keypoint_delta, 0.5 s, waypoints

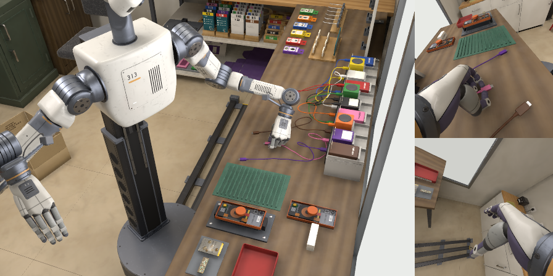R -456 865 685, 0 100 0, 67 0 -74, 96, tips 15 -12 123, 21 106 124, 4 106 125, -13 107 122, -28 104 102. L 181 1241 1333, -34 94 4, 13 0 99, 2, tips 18 -34 106, 18 -58 108, 7 -45 63, -10 -42 57, -22 -41 52. Base. Camera 1237, -4 66 75, 100 6 0

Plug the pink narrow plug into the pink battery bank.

R500500500t500500500 L501468503498500491502500499t500498499i501504498m500500500r500499499l500500500 B500500500
